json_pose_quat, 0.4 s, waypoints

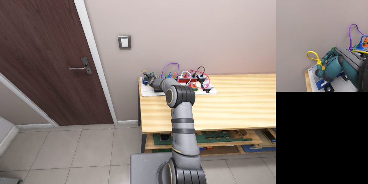R 740 60 61, 59 56 -58, 69 -72 1, 2, tips 16 27 92, 16 45 93, 6 38 53. Base. Camera 18 155 646, 68 -3 -73, -4 -100 0
{"arm": {"position": [0.740, 0.060, 0.061], "rotation": [0.167, -0.823, -0.334, -0.429], "gripper": 0.002, "thumb": [0.016, 0.027, 0.092], "index": [0.016, 0.045, 0.093], "middle": [0.006, 0.038, 0.053]}, "base": [0.000, 0.000, 0.000]}

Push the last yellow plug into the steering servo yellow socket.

{"arm": {"position": [0.739, 0.061, 0.054], "rotation": [0.168, -0.824, -0.334, -0.426], "gripper": 0.000, "thumb": [0.018, 0.052, 0.076], "index": [0.021, 0.025, 0.076]}}
